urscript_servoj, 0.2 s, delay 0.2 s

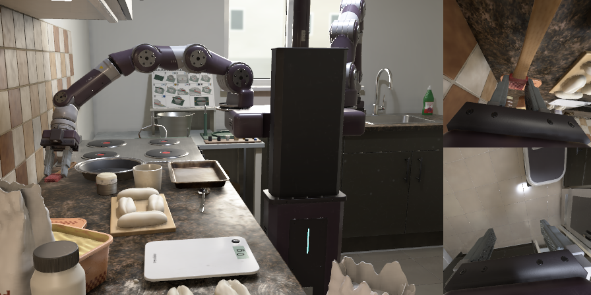R joints 34 17 26 122 0 16 -34, 295 -347 123, 0 0 -100, 0 100 0, 94. L joints 102 67 11 49 -45 50 100, -183 742 98, -57 7 -82, -12 -99 -1, 35. Torso joints 839. Base. Camera -1410 451 407, 97 -14 -20, -14 -99 0
servoj([0.5974, 0.2935, 0.4499, 2.1278, 0.0009, 0.2717, -0.5983]) # right
rq_move(0) # right
servoj([1.7832, 1.1682, 0.1860, 0.8494, -0.7797, 0.8774, 1.7369]) # left
rq_move(160) # left
set_torso([0.839])
set_base([0.000, 0.000, 0.0000])

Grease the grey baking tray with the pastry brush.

servoj([1.7589, 1.0398, 0.2347, 0.9943, -0.7443, 0.7434, 1.5397]) # left
rq_move(187) # left
set_base([0.000, 0.000, 0.0001])
